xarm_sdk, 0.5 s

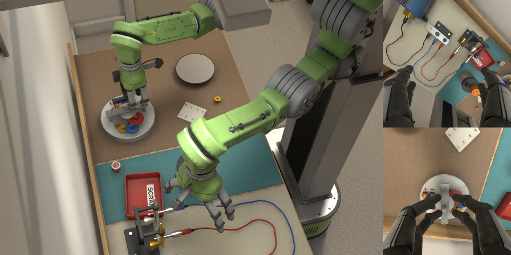R 525 -27 108, 1 0 -100, -15 99 0, 20, tips 19 -18 147, 18 18 146, -18 18 146, -18 -18 147. L 456 415 271, 0 -1 -100, 60 -80 0, 126, tips 18 74 147, 18 -74 147, -18 -74 147, -18 74 147. Base. Camera 616 910 1347, -15 -54 -83, -97 26 1
right.set_servo_cartesian([524.5, -26.8, 108.3, 179.9, 0.8, -171.5])
right.set_gripper_position(133)
right.move_thumb(18.7, -18.1, 146.7)
right.move_index(18.4, 17.7, 146.2)
right.move_middle(-18.4, 17.5, 146.5)
right.move_ring(-18.4, -18.2, 146.8)
left.set_servo_cartesian([455.5, 414.8, 270.8, 179.8, 0.2, 36.6])
left.set_gripper_position(850)
left.move_thumb(18.4, 74.0, 146.6)
left.move_index(18.4, -74.1, 146.5)
left.move_middle(-18.4, -74.1, 146.5)
left.move_ring(-18.4, 74.1, 146.5)
base.move(0.0, 0.0, 0.0)

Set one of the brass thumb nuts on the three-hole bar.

right.set_servo_cartesian([402.3, -22.1, 108.8, 180.1, 2.6, -129.1])
right.set_gripper_position(129)
right.move_thumb(18.7, -17.4, 146.8)
right.move_index(18.4, 18.3, 146.4)
right.move_middle(-18.4, 18.5, 147.0)
right.move_ring(-18.4, -18.0, 146.8)
left.set_servo_cartesian([454.7, 414.7, 271.2, 179.8, 0.2, 36.6])
base.move(0.1, 0.0, 0.0)
